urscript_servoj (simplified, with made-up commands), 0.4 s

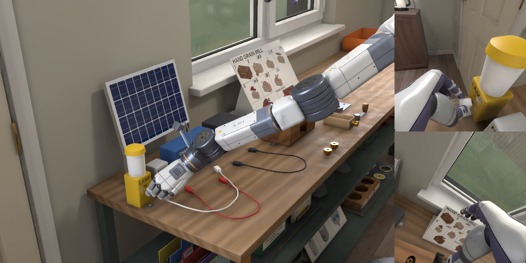R joints 121 7 -96 77 -95 82 -109, 590 61 512, 0 0 -100, 100 0 0, 96, tips 15 -12 123, 21 106 124, 4 106 125, -13 107 122, -28 104 102. L joints 35 60 -56 43 20 -31 137, 552 763 55, 63 10 -77, 15 -99 -1, 3, tips 12 -34 123, 16 -59 125, 7 -45 63, -10 -43 56, -22 -42 51. Torso joints 795. Base. Camera -374 1526 751, 64 -66 -39, -73 -68 -4
right: servoj([2.1089, 0.1233, -1.6744, 1.3493, -1.6504, 1.4327, -1.9041])
right: rq_move(0)
right: set_thumb([0.015, -0.012, 0.123])
right: set_index([0.021, 0.106, 0.124])
right: set_middle([0.004, 0.106, 0.125])
right: set_ring([-0.013, 0.107, 0.122])
right: set_little([-0.028, 0.104, 0.102])
left: servoj([0.6121, 1.0394, -0.9724, 0.7484, 0.3531, -0.5379, 2.3979])
left: rq_move(248)
left: set_thumb([0.012, -0.034, 0.123])
left: set_index([0.016, -0.059, 0.125])
left: set_middle([0.007, -0.045, 0.063])
left: set_ring([-0.010, -0.043, 0.056])
left: set_little([-0.022, -0.042, 0.051])
set_torso([0.795])
set_base([0.000, 0.000, 0.0000])

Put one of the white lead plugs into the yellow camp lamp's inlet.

right: servoj([2.1029, 0.1185, -1.6766, 1.3341, -1.6508, 1.4290, -1.9140])
left: servoj([0.6437, 0.9997, -0.9747, 0.6970, 0.3574, -0.5214, 2.3673])
left: rq_move(255)
left: set_thumb([0.021, -0.061, 0.112])
left: set_index([0.021, -0.030, 0.111])
left: set_middle([0.006, -0.045, 0.064])
left: set_ring([-0.010, -0.043, 0.055])
set_base([0.000, 0.000, 0.0001])
